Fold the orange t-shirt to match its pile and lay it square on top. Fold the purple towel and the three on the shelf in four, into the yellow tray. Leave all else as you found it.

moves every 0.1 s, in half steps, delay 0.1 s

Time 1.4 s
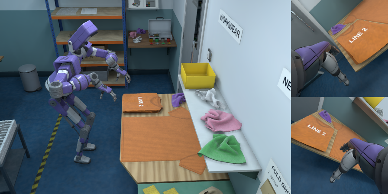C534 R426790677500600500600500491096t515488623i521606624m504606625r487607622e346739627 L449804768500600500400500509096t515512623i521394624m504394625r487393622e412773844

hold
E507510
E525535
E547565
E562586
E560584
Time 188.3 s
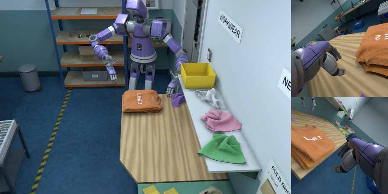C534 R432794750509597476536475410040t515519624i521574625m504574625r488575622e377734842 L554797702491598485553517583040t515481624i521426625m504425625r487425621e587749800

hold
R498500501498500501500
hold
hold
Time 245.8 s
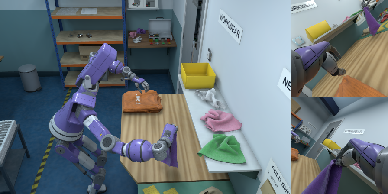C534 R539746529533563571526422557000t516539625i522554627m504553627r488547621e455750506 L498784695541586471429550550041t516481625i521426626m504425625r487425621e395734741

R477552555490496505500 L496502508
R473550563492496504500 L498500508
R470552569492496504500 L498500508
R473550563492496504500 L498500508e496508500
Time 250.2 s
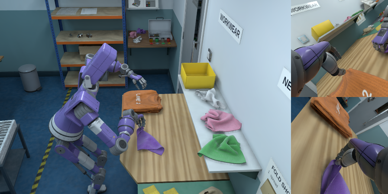C534 R493828637531595493537495593000t516539625i522553626m504551626r488547621e459792543 L493784708541587471429550550041t516481625i521426626m504425625r487425621e386738740

R491512520492502500500 L500500502
R493512518492502498500 L500500502
hold
R498502504
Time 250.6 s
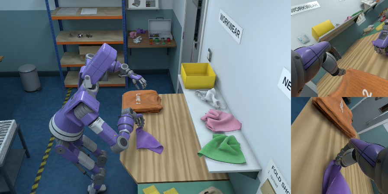C534 R491831641532594487538500593000t516539625i522553626m504551626r488547621e460794550 L493785708541587471429550550041t516481625i521426626m504425625r487425621e386738740

hold
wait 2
Rt505542476i497474487m501487493r500501501
Rt502527486i498486493m500497496r499509502
Rt500498498i499508499m501513500r499520502
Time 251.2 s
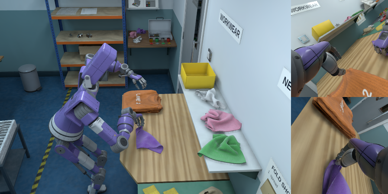C534 R491831641532594487538500593000t516539625i521554626m502550625r488548622e460795551 L493785708541587471429550550041t516481625i521426626m504425625r487425621e386738740

Rt499478500i500521500m502524501r499528501
Rt499475500i500520499m501522500r501520499
Ri500517499m501515500r501511498
Rt500493500i500507500m500506500
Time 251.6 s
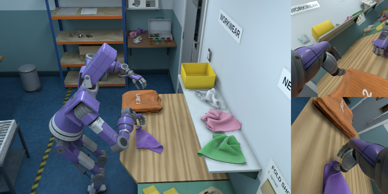C534 R491831641532594487538500593039t515519625i521573625m504574625r487575623e460795551 L493785708541587471429550550041t516481625i521426626m504425625r487425621e386738740

Ri500502500m500501500
Rt500501500
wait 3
R500498502
hold
R500498502
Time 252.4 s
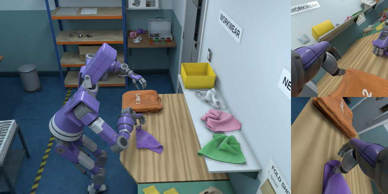C534 R491831641532594487538500593045t515516624i521577625m504577625r488577621e460795551 L493785708541587471429550550041t516481625i521426626m504425625r487425621e386738740

R500498502
hold
hold
R500498500
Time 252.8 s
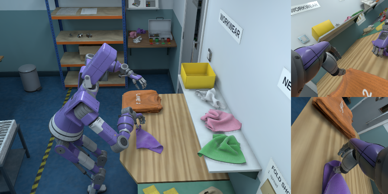C534 R491830641532594487538500593045t515516624i521577625m504577625r488577621e460795551 L493785708541587471429550550041t516481625i521426626m504425625r487425621e386738740

R500498502
hold
hold
R500498500500500502500
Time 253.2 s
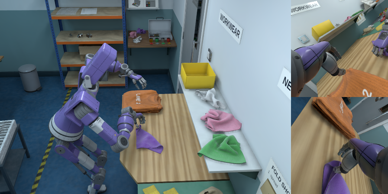C534 R491830642532594487538500593045t515516624i521577625m504577625r488577621e460795551 L493785708541587471429550550041t516481625i521426626m504425625r487425621e386738740

R500486506504500504500
R499470512506502506500
R497460516508504508500
R495454516509504511500
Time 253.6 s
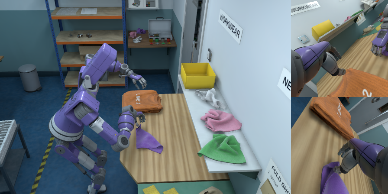C534 R491827643530595489538499592045t515516624i521577625m504577625r488577621e461794552 L493785708541587471429550550041t516481625i521426626m504425625r487425621e386738740

R495454510511504511500
R496452504513504511500
R496450492514506509500
R495446480514508505500
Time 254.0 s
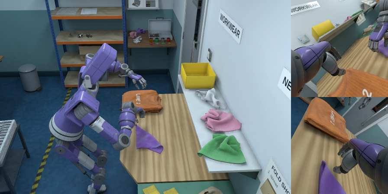C534 R489816645521598497542494591045t515516624i521577625m504577625r488577621e463792554 L493785708541587471429550550041t516481625i521426626m504425625r487425621e386738740

R496442464514510505500e502486462
R495440450514510505500
R495440434516510505500
R494444422516510505500
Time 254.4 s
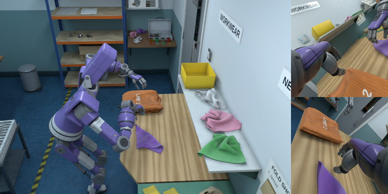C534 R488804637518598506548486587045t515516624i521577625m504577625r488577621e463790546 L493785708541586471429550550041t516481625i521426626m504425625r487425621e386738740

R497450412518512505500
R497456406518512505500
R499470408516512503500
R503480410514510503500
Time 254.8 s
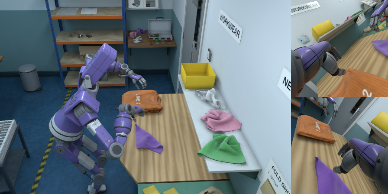C534 R487794619517597517556477580045t515516624i521577625m504577625r488577621e456786528 L493785708541586471429550550041t516481625i521426626m504425625r487425621e386738740

R505488412510508501500
R506492414504508498500
R506496416502508498500
R508498414502506498500
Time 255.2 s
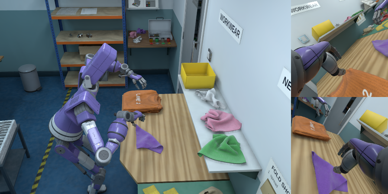C534 R488791603518596522560472575045t515516624i521577625m504577625r488577621e441778508 L493785708541586471429550550041t516481625i521426626m504425625r487425621e386738740

R511498412504506498500
R511496412504506498500
R510498414502506496500
R512498417502506496500
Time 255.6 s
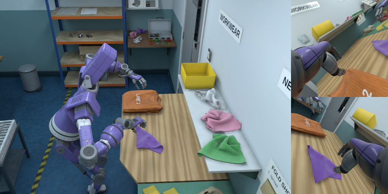C534 R490790583521595524563469571045t515516624i521577625m504577625r488577621e425760494 L493784708541586471429550550041t516481625i521426626m504425625r487425621e386738740

R514498419502506498500
R514498421504506498500e466380498
R514498423504506498500e470410504
R516498425502506498500e468452502
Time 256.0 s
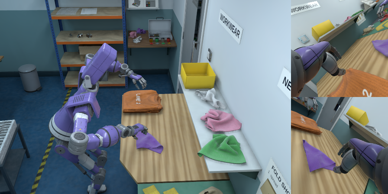C534 R493790566523594525565466568045t515516624i521577625m504577625r488577621e415733490 L493785708541586471429550550041t516481625i521426626m504425625r487425621e386738740

R516498431502506498500
R513500437502504498500
R513500443502504498500
R511500448502502498500
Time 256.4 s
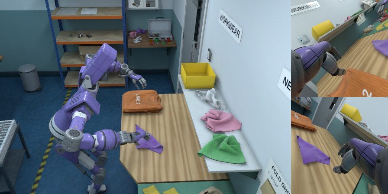C534 R496790552526593525567464565045t515516624i521577625m504577625r488577621e409728490 L493785708541586471429550550041t516481625i521426626m504425625r487425621e386738740

R510500454500502498500
R508500464500502498500
R505502478
hold
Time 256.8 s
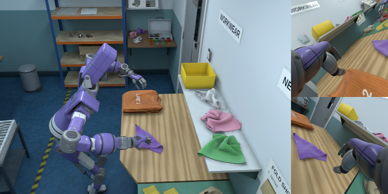C534 R498789543528593526568462563045t515516624i521577625m504577625r488577621e405730490 L493785708541586471429550550041t516481625i521426626m504425625r487425621e386738740

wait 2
E500501
E500514
E500532
E500543
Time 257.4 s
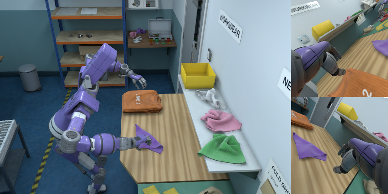C534 R498790543528593525568462563045t515516624i521577625m504577625r488577621e405730490 L493785708541587471429550550041t516481625i521426626m504425625r487425621e386738740

E500536
hold
hold
hold
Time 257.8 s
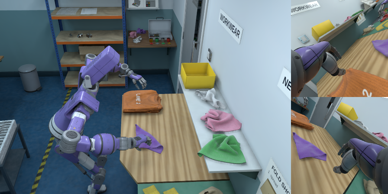C534 R498790543528593525568462563045t515516624i521577625m504577625r488577621e405730490 L493785708541587471429550550041t516481625i521426626m504425625r487425621e386738740

hold
hold
hold
R499506510500504502500t500502500i500498500m500498500r500498500 L501504484502498502500
R497512522498506504500t500504500m500499500 L502510464504496504500
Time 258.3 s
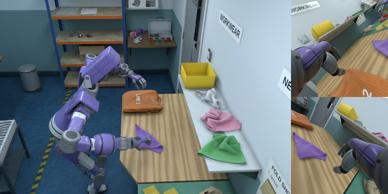C534 R498790543528593525568462563045t515516624i521577625m504577625r488577621e405730490 L493785708541587471429550550041t516481625i521426626m504425625r487425621e386738740

R496518534496508506500t501512498i500494499m500497499 L503516450504496508500
R496520538496510506500t500502500i500499500m500499500e528482503 L501518444505496510500
R496520536496510506500t500498500e528484503 L501518448506496508500
R494516534498508504500e526496503 L500516454504496506500
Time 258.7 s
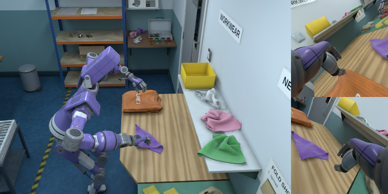C534 R498794550525594521573467559036t515523624i521573625m504574625r488575622e409727490 L493788698537590476425544549041t516481625i521426626m504425625r487425621e389735741

R494516532498508504500e516518499 L500514458504494506500
R496514530498508504500 L500514458504496506500
R499516524498508504500 L500516458502498506500
R499516524498508502500 L500514460502496506500
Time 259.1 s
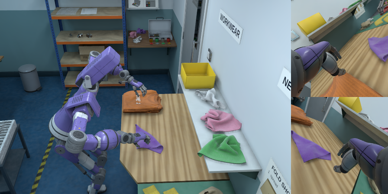C534 R497797556523596518577471556040t515520624i521574625m504575625r488575622e413730490 L493791689533592479422539548041t516481625i521426626m504425625r487425621e394732741

R499516526498506504500 L500516464504496506500
R497516526498506504500 L502516464504496506500
R496522534496510506500 L501524452506494508500
R493532548494514506500 L500536432507492512500
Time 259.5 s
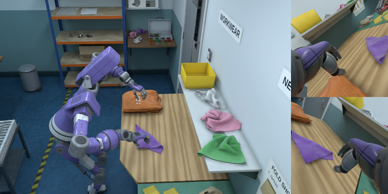C534 R496800560522596516580473553040t515519624i521574625m504575625r488575622e416738490 L493794683530594482419535547041t516481625i521426626m504425625r487425621e399736742

R493540560494516508500 L500542416507492512500
R493544562495516510500 L501546412507492514500
R491542560496514508500 L498548420509492515500
R489542558496514508500e542590540 L494552422509492517500
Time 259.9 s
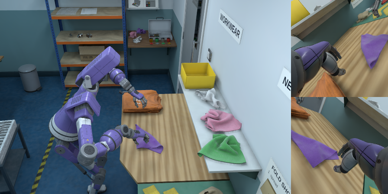C534 R495808571518598510587480545040t515519624i521574625m504575625r488575622e424757493 L492803667522597488414525544041t516481625i521426626m504425625r487425621e412750740

R491542552496514506500 L492554427507492514500
R491542550496512506500 L492554431507494514500
R490540546498510506500 L491552439507496514500
R492534538498510506500 L493546448505496512500
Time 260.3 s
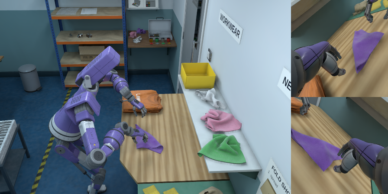C534 R493817583514599506592485537040t515519624i521574625m504575625r488575622e431775502 L490814652512599494409513540041t516481625i521426626m504425625r487425621e428768732

R494530532498508506500 L492540456504496508500
R495526528498506504500 L494534464504496508500
R497518520498504502500 L495524474
L499512488
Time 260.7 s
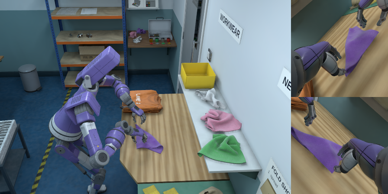C534 R491823590510599504594489531040t515519624i521574625m504575625r488575622e435785510 L489823642504600498408505538041t516481625i521426626m504425625r487425621e435778723

hold
L500500500
R500500500
R500504500 L500504498
R500514500 L500510498
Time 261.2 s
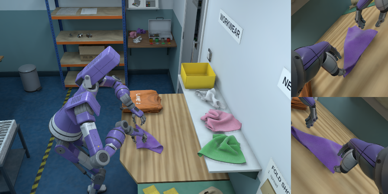C534 R491824591510599503595490530040t515519624i521574625m504575625r488575622e435786511 L488824641504600498407504538041t516481625i521426626m504425625r487425621e436779722

R500522500 L500520496
R502530500 L502526494502500502500
R502532500 L502528492e507510490
R502534502 L502530492e502510492
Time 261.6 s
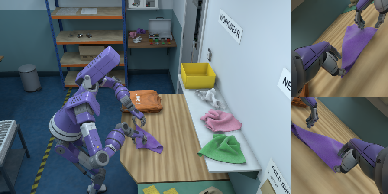C534 R491829591510599503595490531040t515519624i521574625m504575625r488575622e434788512 L489828640503600499407503538041t516481625i521426626m504425625r487425621e436781720

R500532500 L502528492e500512492
R500526500502500500500 L500522494
R500518500 L500516496
hold
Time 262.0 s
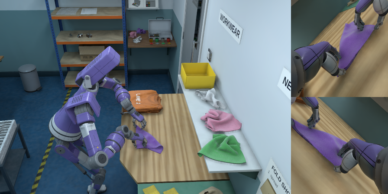C534 R491835591510599504595489530040t515519624i521574625m504574625r488575622e432789512 L489834638503600499407503538041t516481625i521426626m504425625r487425621e436783719

hold
hold
Rt500504500i500496500m500496500r500495500 Lt499494500i500506500m500505500r500505500
hold
R500506500498500504500t500504500r500495500 Li500506500m500505500r500505500
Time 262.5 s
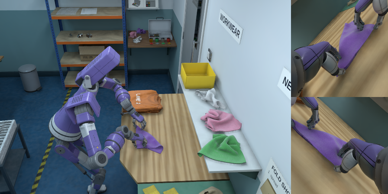C534 R491835591510599504595489530037t515521624i521573625m504573625r488573622e432790512 L489834638503600499407503538035t515478625i521429626m504428625r487428621e436784718

Rt500504500i500496500m500496500r500495500 Lt500495500i500506500m500505500r500505500
Rr500495500 Lt500495500i500506500m500505500r500505500
Rt500503500i500496500m500496500r500495500 Lt500495500i500507500m500505500r500505500
R496508498498500504500t500504500i500496500m500496500r500495500 Lt500495499i500507499m500505500r500505500
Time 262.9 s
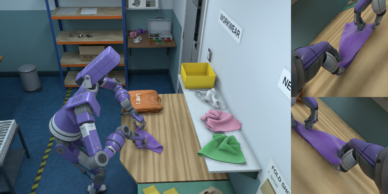C534 R492835591510599503595490530030t515525624i521570625m504570625r488566622e432790513 L489834638503600499407503538022t515472625i521436626m504434625r487434621e436784718

R498508498498500506500i500496500m500496500r500495500 Lt500495499i500507499m500505500r500505500
Rt500504500i500495500m500496500r500495500 Lt500496500i500506500m500505500r500505500
Rt500504500m500495500r500495500 Lt500497500m500505500r500505500
Ri500495500r500495500 Lt500497500i500505500m500505500r500505500
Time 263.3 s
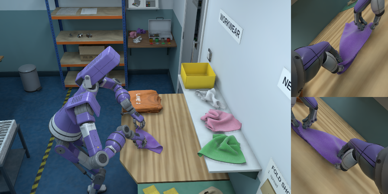C534 R492835591509600503595491531023t515530624i521568626m504567625r488560622e433790513 L489834638503600499407503538010t515467624i521444626m504440625r487440622e436784718

R496510498498500506500t500504500i500494500m500495500r500495500 Lt500496500i500507499m500505500r500505500
Rt499504500i500494500m500495500r500495500 Lt500496500i500507499m500505500r500505500
Rt499504500i500493500m500495500r500495500 Lt500495500i500507499m500505500r500505500
Rt500504500i500499499m500495500r500495500 Lt500493499m500506499r500505500
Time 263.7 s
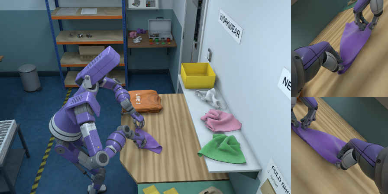C534 R492835591508600503595492531015t515534624i521564626m504563626r488554622e433790513 L489834638503600499407503538004t515466625i521448626m504446626r487447622e436784718

R496512498498500506500t500505500m500494500r500495500 Lt500497499m500506499r500505500
Rt500505500m500494500r500495500 Lt500495499i500503499m500502499r500504500
Rt500506500m500499499 Lt502479493i499511496m501506497
Rt500507499i501501500 Lt504464484i498520491m501509494
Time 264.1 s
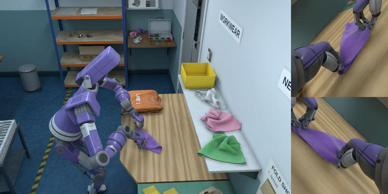C534 R492835591507600502595493531010t515537625i520563625m504560626r487548622e434790513 L489834638503600499407503538003t515466625i522448626m504448626r487452622e436784718

Rt500508499 Lt505456475i496526486m501513492
Rt500508499m500499500 Li497526486m501513492
R496508498t501511496i500496499m500497499r500511500 L502498500t506457476
R498498498500500500500t503526488i499487496m500492497 L502488500498498496500
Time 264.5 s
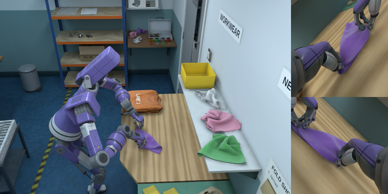C534 R492835591506600502595493531008t515541626i521565625m504562626r487547622e434790513 L489834638503600499407503538000t516463625i521449626m507448626r487453622e436784718

R500482498502500498500t505538477i499479492m500487494r500508500e504490494 L504474500498496494500
R502464498502502494500t505538476i499478491m501486494e507486490 L502462500496494492500
R504450500502502492500 L504452500497494490500
R504444500503500490500 L504448500497492488500
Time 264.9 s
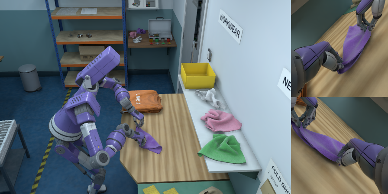C534 R492830591509600503595490530001t515546623i520563625m504561625r487557622e434788512 L490828638508600497407508535000t516463625i521449626m508448626r487453622e436783719

R504446500503500490500 L504450500497492490500
R504452500502500492500t505535478 L504458500496494492500
R504462500502500494500 L504466500498496492500
R502480500 L502482500
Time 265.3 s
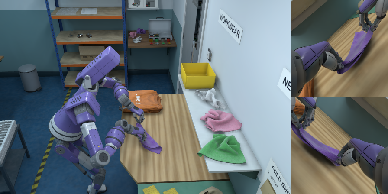C534 R493819591516599505594484530001t515546623i520563625m504561625r487557622e435786511 L491818638515599495406515530000t516463625i521449626m508448626r487453622e436782720

hold
hold
L500500500
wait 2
R504484498502500494500 L506484500498498494500
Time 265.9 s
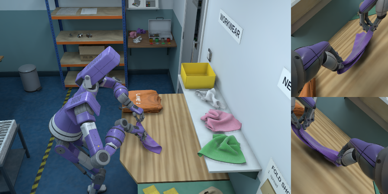C534 R493817591516598506594483530001t515546623i520563625m504561625r487557622e436785510 L491817638516599496406517529000t516463625i521449626m508448626r487453622e437782720

R510466499503500490500 L512466501497498490500e506486506
R516450499505500486500 L516452503495500486500
R520440499507500482500 L518442503495500482500
R526432499507500478500 L524432503493498478500
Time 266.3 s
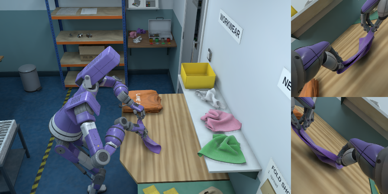C534 R495811591522597507593477530001t515546623i520563625m504561625r487557622e436783509 L493811638522597494407523528000t516463625i521448626m508447626r487453622e437780721

R522448501505500482500e510484495 L524430503493498478500
R512476501e506490496 L516454503
L506482500498500494500
hold
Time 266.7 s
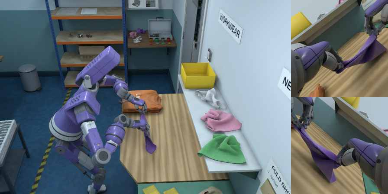C534 R500801591533594511589465528001t515547623i520564625m504562626r487557622e438781508 L498798639535593490411537526000t516462625i521448626m508447626r487453622e438777722

hold
L500500500
hold
hold
